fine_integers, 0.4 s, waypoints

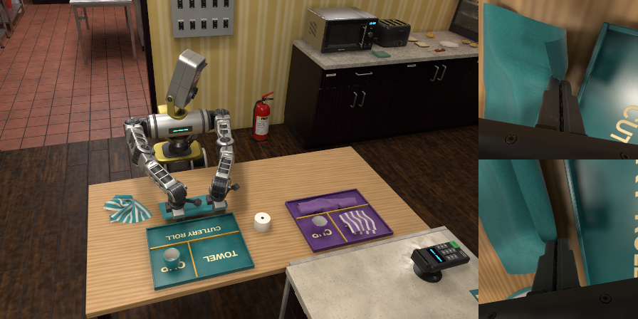R 541 -100 42, -36 0 -93, 93 0 -36, 1. L 539 70 42, -36 0 -93, 93 0 -36, 1. Base. Camera 1707 -229 1178, -77 26 -58, 29 95 4
54076,-9974,4176,-20172,-20169,3767,147,53861,7005,4230,-20160,-20210,3716,133,0,0,0

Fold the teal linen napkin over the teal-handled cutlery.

54203,-10051,4049,-20193,-20192,3776,263,53998,6985,4144,-20151,-20218,3657,253,0,-3,-1
